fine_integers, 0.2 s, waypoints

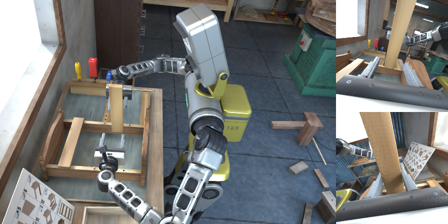R 385 -45 325, 0 99 -17, 100 0 -1, 50. L 390 57 264, -1 -100 0, -100 1 0, 66. Base. Camera 285 884 1166, -9 -74 -67, -99 2 11
38500,-4486,32549,-13347,-13269,-11221,4950,38957,5713,26423,12027,-12073,12058,6585,0,0,0

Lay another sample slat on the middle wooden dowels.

38852,-1416,34793,-12365,-12364,-11932,3948,38968,5706,26433,12007,-12067,12027,6585,2,1,0
